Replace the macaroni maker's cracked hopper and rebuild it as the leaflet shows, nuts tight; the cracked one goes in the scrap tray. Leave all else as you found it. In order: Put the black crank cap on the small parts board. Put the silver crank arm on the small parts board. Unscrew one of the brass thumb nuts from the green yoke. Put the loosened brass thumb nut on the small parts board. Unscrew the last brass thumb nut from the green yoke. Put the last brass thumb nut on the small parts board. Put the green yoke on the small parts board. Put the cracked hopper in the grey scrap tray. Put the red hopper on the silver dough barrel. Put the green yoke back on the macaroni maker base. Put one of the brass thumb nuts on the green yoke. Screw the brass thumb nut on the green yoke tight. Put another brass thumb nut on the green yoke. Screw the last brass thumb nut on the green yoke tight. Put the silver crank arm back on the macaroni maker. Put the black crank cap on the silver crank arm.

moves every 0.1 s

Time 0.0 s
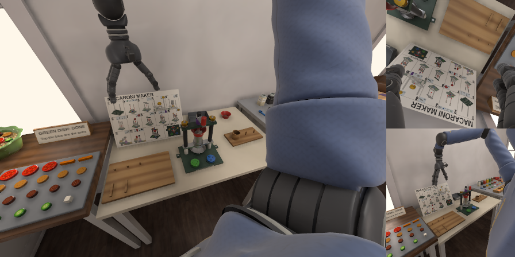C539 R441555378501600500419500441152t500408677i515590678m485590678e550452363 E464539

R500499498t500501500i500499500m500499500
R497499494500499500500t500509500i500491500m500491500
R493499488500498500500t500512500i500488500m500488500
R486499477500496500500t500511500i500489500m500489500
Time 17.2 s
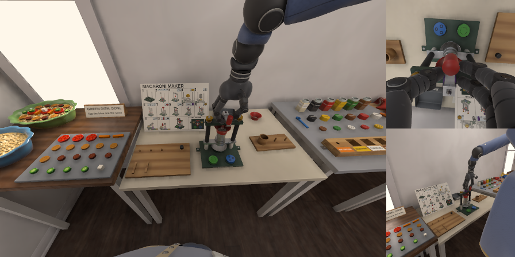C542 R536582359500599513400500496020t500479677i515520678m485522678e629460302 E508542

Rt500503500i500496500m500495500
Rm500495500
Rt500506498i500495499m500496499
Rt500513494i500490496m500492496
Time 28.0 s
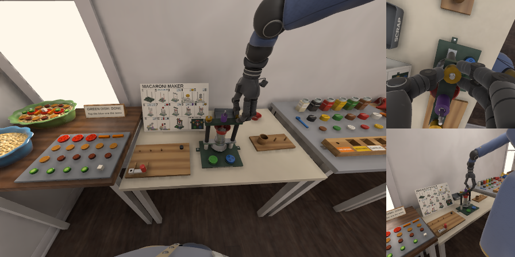C542 R553587369500600500533499406019t500479676i515519677m485522677e625455298 E508542

R497498498500449500500e493492495
R497497498501449500500
R497498497501449500500e493492496
R497498497500449500500
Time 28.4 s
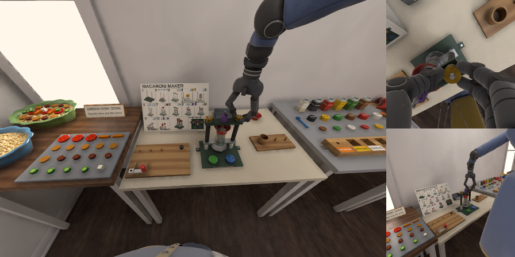C542 R552587369500600500589500454019t500479676i515519678m485522677e622451296 E508542

R497498497500449500500e491491495
R498498497501449500500
R498497497501449500500
R499498497500449500500e491491496
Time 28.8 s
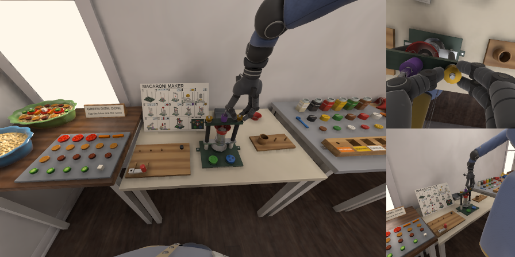C542 R552587369500600500597500526019t500479675i515519678m485522677e618447293 E508542

R499498497500449500500
R499498497500450499500
R500497498500454500500t500515494i500488496m500488497
R500496498500472500500t500504499i500496499m500496499
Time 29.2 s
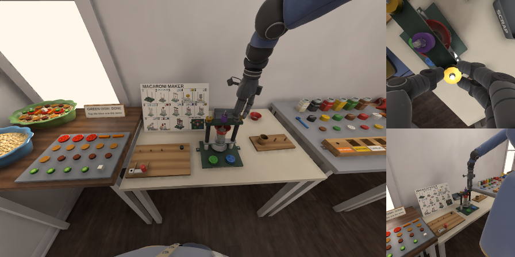C542 R553587368500600500559500581019t500479676i515519678m485522677e614443291 E508542

R500496498500490500500t500499500i500501500m500501500e505504500
R499496499t500498500i500502500m500502500e506505502
Rt500497499i500503499m500503499
Rt500497499
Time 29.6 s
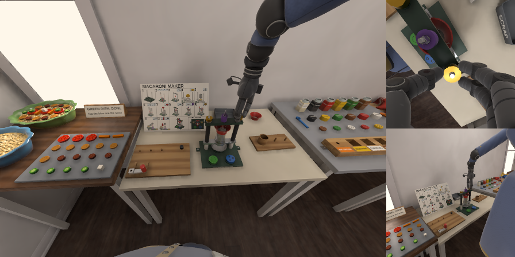C542 R552586368500600500556500583025t500476676i515523678m485525677e614443291 E508542

R499499499
R499499499500504500500t500499500m500500501e508507505
R498498500500522500500i500502500m500499500e532528515
R499497500500539500500t500499501i500503501e548547524
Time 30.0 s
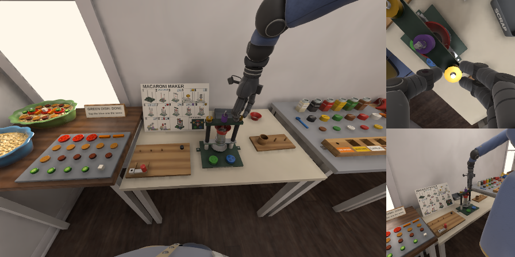C542 R553585368500600500572500569028t500474675i515524677m485526678e620448294 E508542

R500498500500547500500m500499500
R499498500500550500500i500502500
R496498499499550500500t500499501i500501500m500501501
R497498499499550500500t500499500
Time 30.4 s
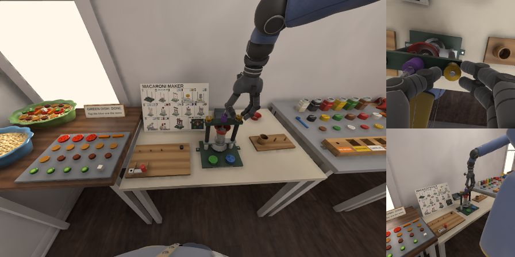C542 R552585369500600500600500503031t500473676i515526678m485526678e630459299 E508542

R499499500500550500500e508511506
R500499501500550500500t500499500
R500499500500550500500e507510505
R499499500500550500500
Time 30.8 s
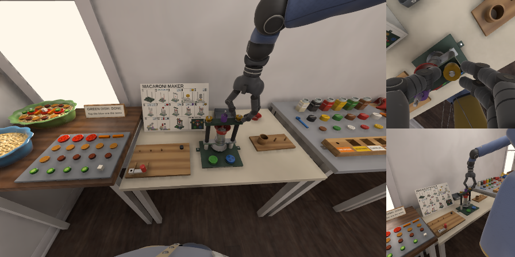C542 R552585369500600500576500435032t500472676i515526678m485526678e633463301 E508542

R499499500500550500500e506510505
R499499500500550500500
R500499499500550500500e507510504
R500499499500550500500
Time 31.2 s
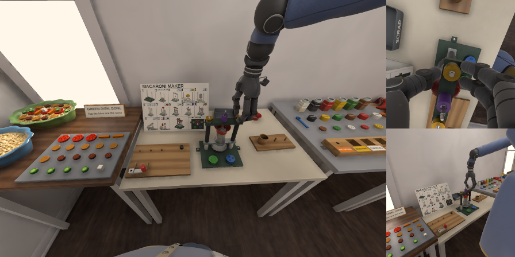C542 R553585369500600500511500401032t500472676i515526678m485526678e635467303 E508542

R500500499500549500500e506510504
R500501499500549500500t500502500i500498500m500497500
R499501499500548501500t500505500i500495500m500495500e506510504
R499502499500548501500m500495500
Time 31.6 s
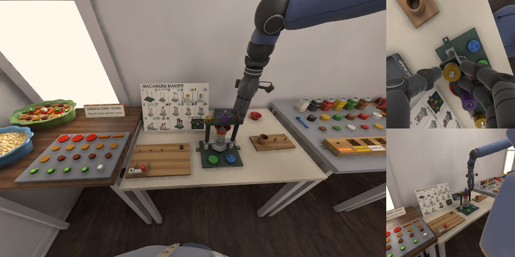C542 R553586369500600500443500418026t500475676i515524678m485523678e638471305 E508542

R500501499500539500500t500505500i500495500m500495500
R500500499499520500500t500501500i500499500m500499500
R499499499499497500500t500504499i500497499m500497499e500499500
R498499499500473500500t500508497i500494498m500494498e497495498
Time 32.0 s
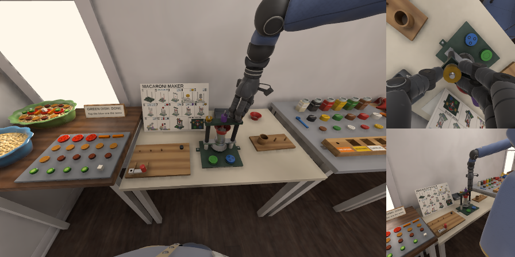C542 R553587369500600500430500429022t500477676i515522678m485521678e638473305 E508542

R497498499501457499500t500509496i500493497m500493497
R498498499501452499500t500507497i500495498m500495498
R498498499500452500500t500508497i500495498m500495498e497494497
R498498499500451500500t500509497i500494498m500494498
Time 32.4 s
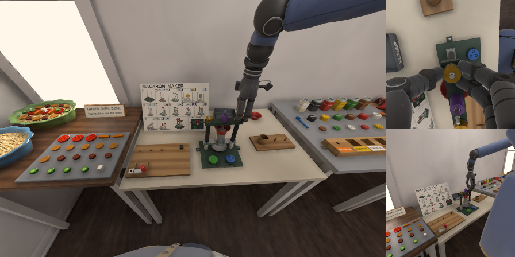C542 R553587369500600500492500400020t500478676i515520677m485520677e637470304 E508542

R497498499501450500500t500510497e495492496
R498498499501450500500i500493498m500493498
R498498499500450499500
R498498498500450499500e495493497
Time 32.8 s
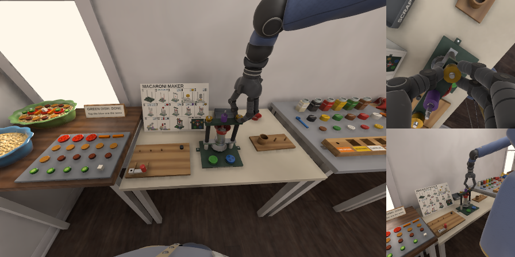C542 R552587369500600500562499421019t500478676i515520677m485520677e634466303 E508542

R498498498500450500500
R498498498501450500500e496492495
R498498498501450500500
R498498498500450500500e495492496
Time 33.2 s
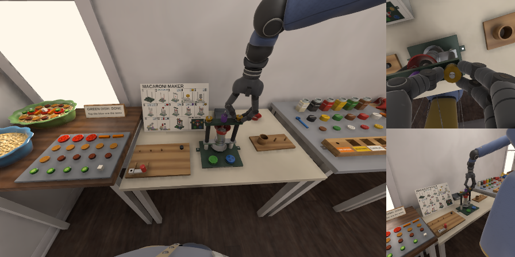C542 R552587369500600500599500484019t500479676i515521677m485520678e632462301 E508542

R499498498500449500500
R499498498501449500500
R499498498501450500500e495492495
R499498498500451499500
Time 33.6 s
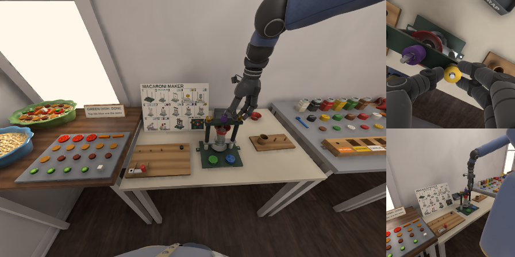C542 R552587368500600500584500555019t500479676i515521677m485520678e629458299 E508542

R499498498500452499500t500509497
R499497499500466500500t500504499i500497499m500497499
R499496499t500499500i500501500m500501500
R498495499500512500500t500498500i500502500m500502500e502501499
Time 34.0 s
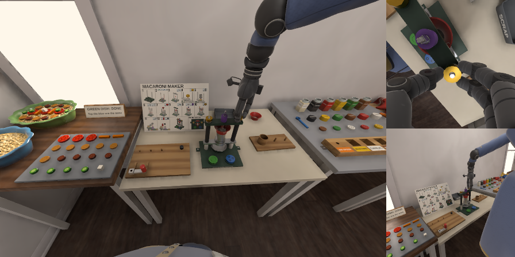C542 R553586368500600500558500581022t500477677i515522678m485521678e627456298 E508542

R498495500500535500500t500497500i500503500m500503500e504504501
R498496500500547500500t500496500i500504500m500503500e507508504
R499498500500550500500e509511506
R499499500500550500500m500502500
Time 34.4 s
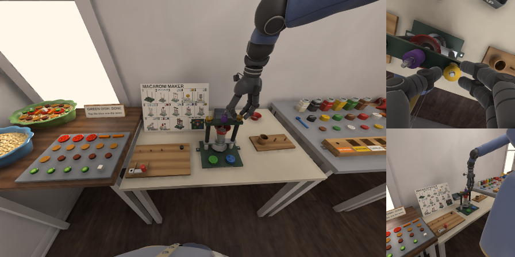C542 R552585368500600500596500527029t500473677i515525678m485525678e629458299 E508542

R498499500500550500500e508511505
R499499500500550500500t500499500
R499498500500550500500m500501500e507510505
R499498500500550500500t500499500i500501500
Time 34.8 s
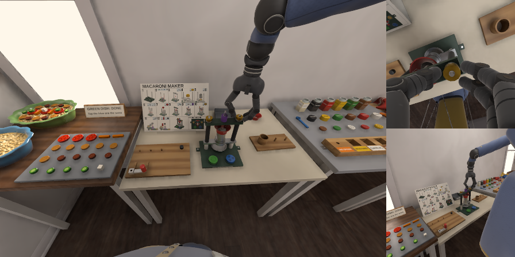C542 R552585369500600500589500455031t500472677i515526678m485526678e632462301 E508542

R499499500500550500500e507510505
R500500500500550500500
R499498500500550501500e507509504
R500498500500550501500
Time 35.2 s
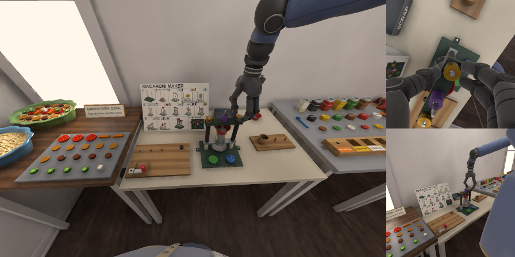C542 R553585369500600500535500406032t500472677i515527678m485526678e635466302 E508542

R500499499500550500500
R500501499499550500500e505510505
R499501499499549500500
R499501499500548500500t500505500i500495500m500495500
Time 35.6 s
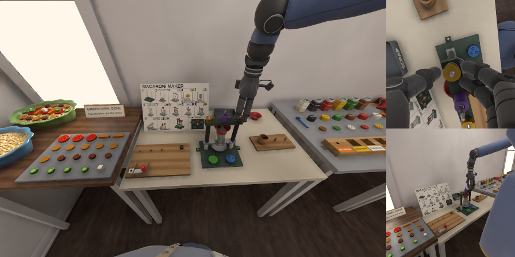C542 R553586369500600500463500407032t500472677i515527678m485526678e637470304 E508542

R500501499500548500500e506510504
R500501498500543500500t500505500m500495500
R499500498500526500500t500505500i500495500m500495500
R499499499500505500500t500502499i500499499m500498499
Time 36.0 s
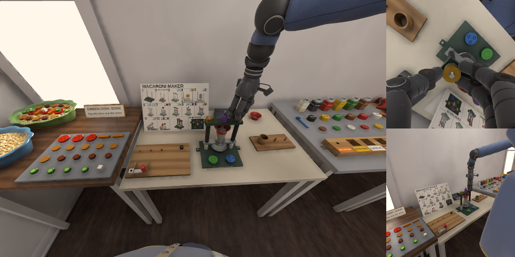C542 R553586369500600500423500436023t500476677i515522678m485521678e639473305 E508542

R498499500500480500500t500507497i500496498m500496498e499498499
R498499500500461500500t500511496i500493497m500493497
R498499499500452499500t500511496i500492498m500493498e496494498
R498498499501451499500i500492498m500493498
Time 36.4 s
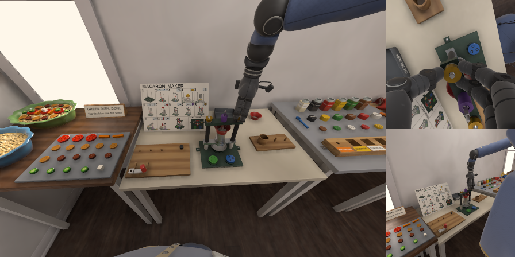C542 R553586369500600500470500405019t500478676i515521677m485520677e637471305 E508542

R497498499501452500500e496493497
R498498499500452500500t500510496
R498498499500452499500e495493497
R498498499500451499500
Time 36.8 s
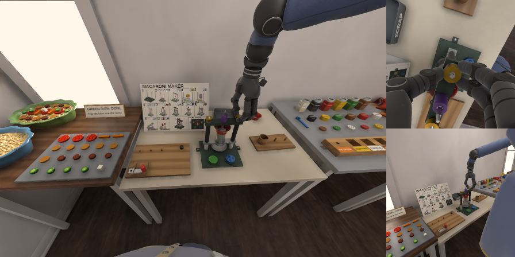C542 R553586369500600500539499408019t500479676i515521677m485520677e635467304 E508542

R498498498501450500500e497493495
R498498498501450500500
R498498498500450500500e496492496
R498498498500450500500
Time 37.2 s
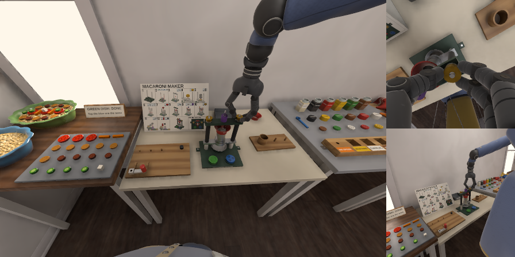C542 R552586369500600499591500459019t500479676i515521677m485520677e632463302 E508542

R498498498501450500500e496493495
R499498498501450500500
R499498498500450500500e495492496
R499498498500450500500
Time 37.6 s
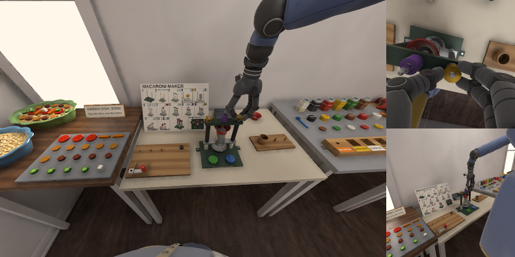C542 R552586368500600500595500531019t500479676i515521677m485520677e630460300 E508542

R499498498501450500500
R499498498501451500500e495493495
R499498499500459499500t500506498i500495499m500496499
R499497499500477499500t500501500i500499500m500499500
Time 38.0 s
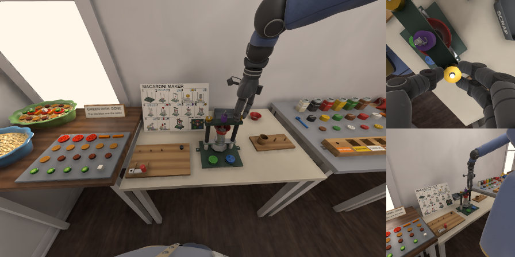C542 R553586368501600500558500582020t500478676i515521678m485520678e627456298 E508542

R499496499500493500500t500499500i500501500m500501500
Rt500498500i500502500m500502500
Rt500497500i500504500m500504500
Rt500497500
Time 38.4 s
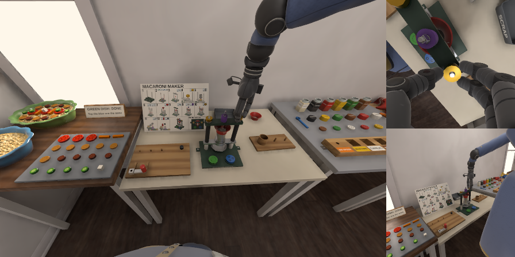C542 R553586368500600500556500583026t500476676i515524678m485523678e627455297 E508542

R498499499
Rt500498500m500502500
R499498500500513500500t500498500m500502500
R499496500500533500500i500501500e506507502
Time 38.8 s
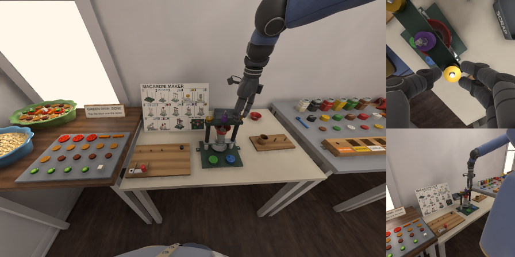C542 R553585368500600500567500574030t500473676i515526678m485526678e627456298 E508542

R498496500500546500500e507509504
R498498499500550500500m500501500e507510505
R498499500500550500500
R498499500500550500500e508511506
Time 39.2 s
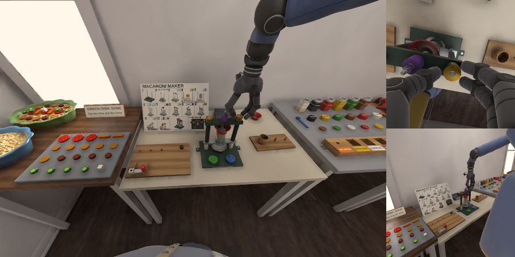C542 R552585369500600500599500510032t500472676i515527678m485527678e630459299 E508542

R499499500500550501500
R499499500500550501500e508510505
R500498500500550500500
R499498500500550500500
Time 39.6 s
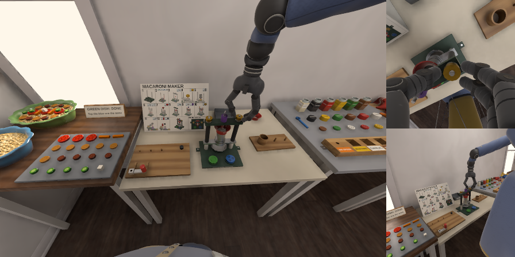C542 R552585369500600500580500440032t500472676i515527678m485527678e633463301 E508542

R499499500500550500500e506510505
R500499500500550500500
R500499500499550500500e505509505
R500499500499550500500
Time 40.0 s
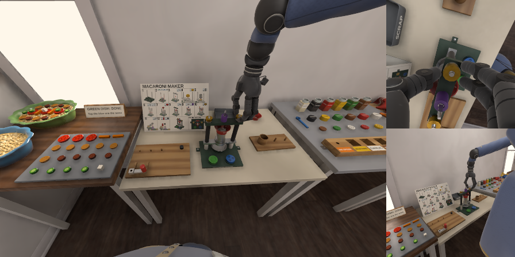C542 R553585369500600500519500402032t500472676i515527678m485527678e635467303 E508542

R499499499500550500500e506510504
R500501499500549500500
R500502498500548500500t500504500i500495500m500495500e507510504
R499502499500548500500
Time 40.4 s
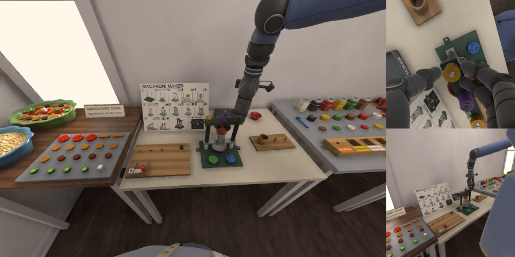C542 R553586369500600500449500414029t500474676i515525678m485525678e637471305 E508542

R499501499500545500500t500504500i500495500m500495500e506509504
R499500499500528500500t500504500i500495500m500495500
R499499499500507500500t500501500i500498500m500499500
R499499499500482500500t500505498i500495498m500496498
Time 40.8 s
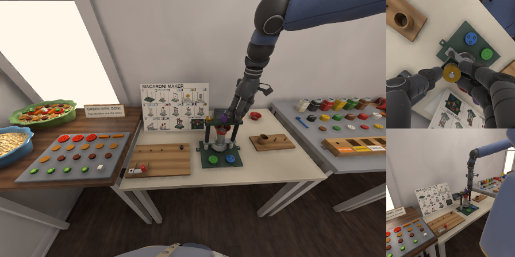C542 R553586369500600500426500433024t500476677i515522679m485521678e639473306 E508542

R498499499500462500500t500508497i500494498m500495498e498496498
R498499500500453500500t500508497i500493497m500495498
R498498500501452499500t500508497m500495498e496493497
R498498499501452499500t500510497i500493498m500494498
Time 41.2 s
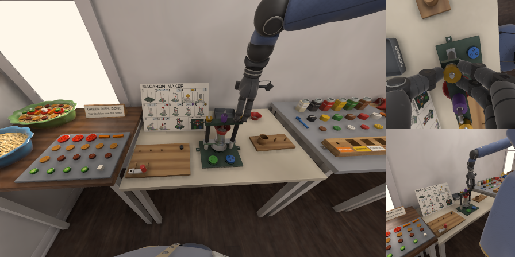C542 R553586369500600500485500401020t500478676i515520678m485520677e637470305 E508542

R497498499500452500500e496493496
R497498499500452500500i500492498m500493498
R498498498501451500500
R498498498501450500500e496493496
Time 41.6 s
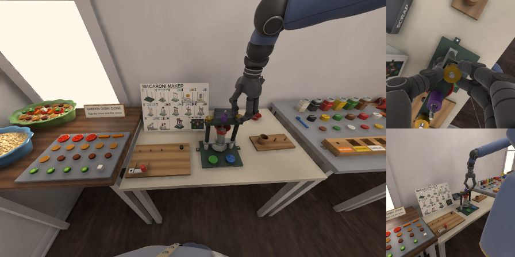C542 R553586369500600500554500416019t500478676i515520678m485520677e635467303 E508542

R498498498500450499500i500492497
R497498498500450499500
R498498498500449500500e496493496
R498498498500449500500
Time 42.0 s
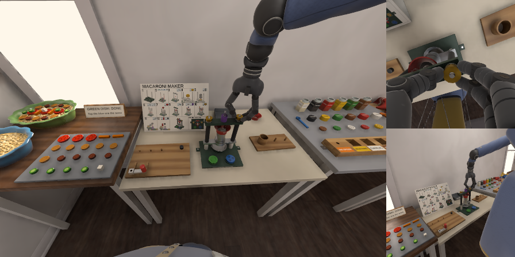C542 R552586369500600499597500475019t500478676i515520678m485520677e632463301 E508542

R498498498501450500500e495492495
R499498498501450500500
R499498498500450500500
R499498498500450500500e495493496
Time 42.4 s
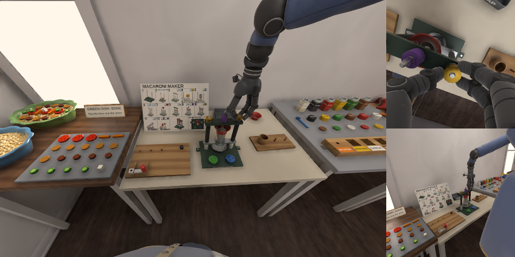C542 R552586368500600500588500547019t500479676i515521678m485520677e630459299 E508542

R499498498500451500500
R499498498501458500500t500506498i500495499m500495499
R499497499501476500500t500501500i500499500m500499500
R499496499500498500500t500499500i500501500m500501500e499498498
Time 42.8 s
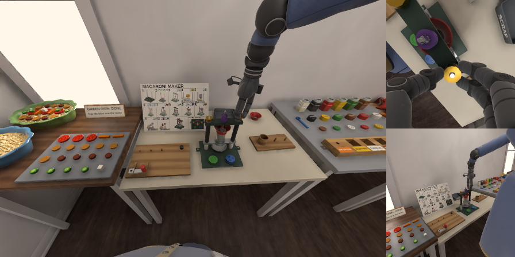C542 R553586368500600500557500582021t500478676i515521678m485521678e628456297 E508542

R498495500500524500500t500498500i500502500m500502500
R498495500500542500500t500497499i500504499m500503499
R499497500500549500500t500497499m500503499e508510505
R499498500499550500500i500503499
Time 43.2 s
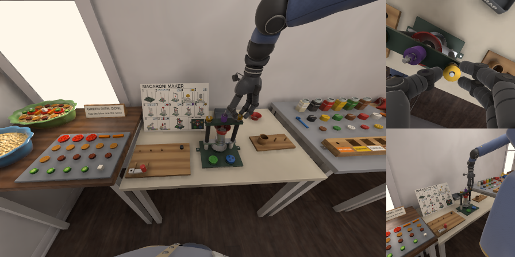C542 R552585368500600500593500536028t500474676i515525677m485524677e629458298 E508542

R498498500500550500500t500498500i500502500e507510506
R498499500500550500500m500501501
R499499500500550500500t500498501i500501501m500501501e507510505
R500499500500551500500
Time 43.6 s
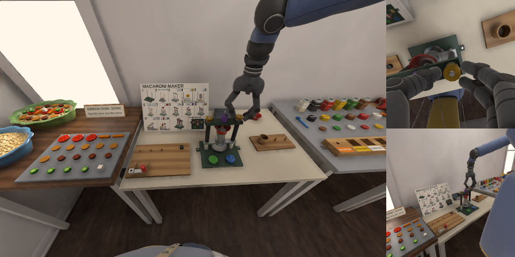C542 R553585369500600500593500463031t500473676i515527678m485526678e632462300 E508542

R499498500500551500500m500501500e507510505
R499499500500550500500
R499499500500550500500e507509505
R500499500500550500500
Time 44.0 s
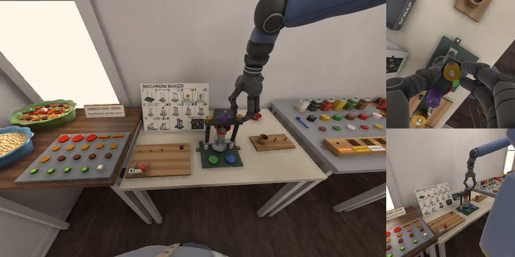C542 R553585369500600500543500410032t500472677i515527678m485527678e634466302 E508542

R500499499500550500500e507510504
R499500499500549501500
R500500499500549501500e506510503
R500501499499548500500t500504500i500496500m500496500
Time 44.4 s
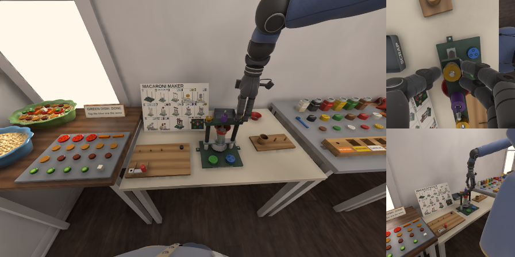C542 R553585369500600500472500404032t500472677i515527678m485527678e637469304 E508542

R499501499499548500500t500505500i500495500m500495500
R499502499500548500500t500505500i500495500e506510504
R500501499500536500500t500505500i500495500m500495500
R499499498500516500500t500502499i500498499m500499499
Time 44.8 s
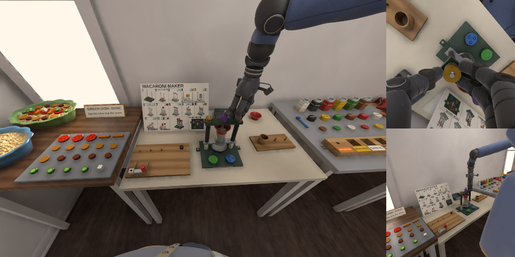C542 R553586369500600500424500436023t500476677i515522679m485522678e639472305 E508542

R498499499500491500500t500506497i500495498m500496498
R498499499500469500500t500511496i500492497m500493498e498496499
R498498500500456499500t500512496m500493498
R498498499501452499500i500492498
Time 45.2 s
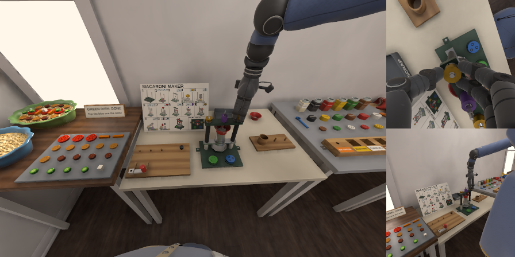C542 R553586369500600500461500408020t500478676i515521678m485520677e637471305 E508542

R498498499501452500500m500494498e497494496
R498498499500452500500
R497498499500452500500
R497498499501451500500e496494496
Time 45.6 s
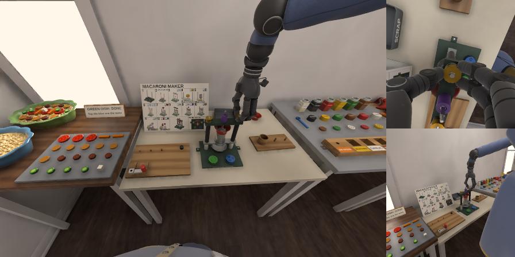C542 R553586369500600499531500405019t500478676i515521678m485520677e636468304 E508542

R498498498501450500500
R498498498501450499500e495492496
R498498498500450499500
R498498498500450500500e496492496
